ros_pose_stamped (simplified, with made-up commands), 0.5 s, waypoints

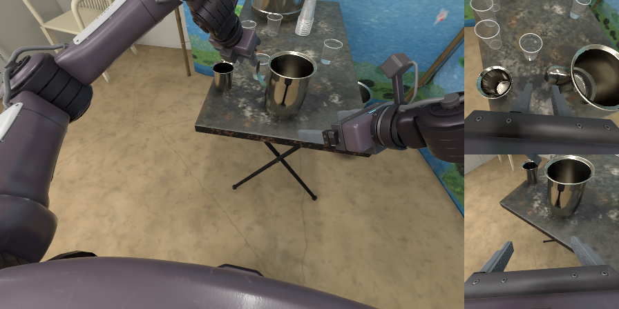R 462 -117 166, 57 48 -67, 65 -76 0, 100. L 683 80 161, 56 -28 -78, -37 -92 7, 32. Camera 126 13 490, 57 11 -82, 19 -98 0
right_pose: {position: {x: 0.4619, y: -0.1171, z: 0.1663}, orientation: {x: -0.858, y: -0.315, z: -0.381, w: 0.140}}
right_gripper: {position: 0.1000}
left_pose: {position: {x: 0.6829, y: 0.0798, z: 0.1606}, orientation: {x: 0.928, y: -0.169, z: 0.318, w: 0.095}}
left_gripper: {position: 0.0320}

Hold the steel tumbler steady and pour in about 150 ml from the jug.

right_pose: {position: {x: 0.4621, y: -0.1174, z: 0.1660}, orientation: {x: -0.858, y: -0.315, z: -0.381, w: 0.140}}
left_pose: {position: {x: 0.7061, y: 0.0580, z: 0.1314}, orientation: {x: 0.927, y: -0.173, z: 0.317, w: 0.097}}
